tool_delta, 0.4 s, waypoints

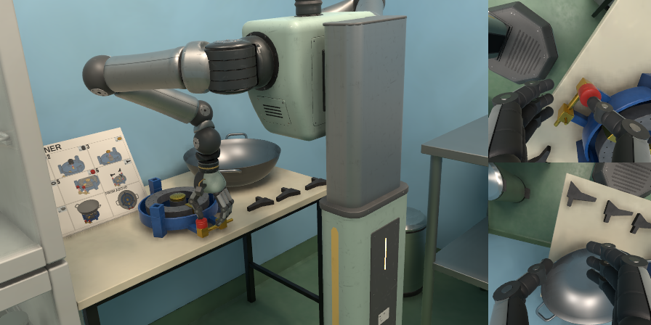R 144 446 1770, -1 100 0, -49 0 -87, 48, tips 0 -33 145, 23 32 146, 0 32 146, -23 32 146. L -138 611 1313, -4 100 2, -94 -5 34, 48, tips 0 35 143, 23 -30 146, 0 -31 147, -23 -31 146. Base. Camera 684, -2 32 95, 100 7 0

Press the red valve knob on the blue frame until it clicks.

R498500501500501501499t500500500i500500500m500500500r500500500 L501496519505501500496t500497502i500500500m500499500r500500500 B500500500
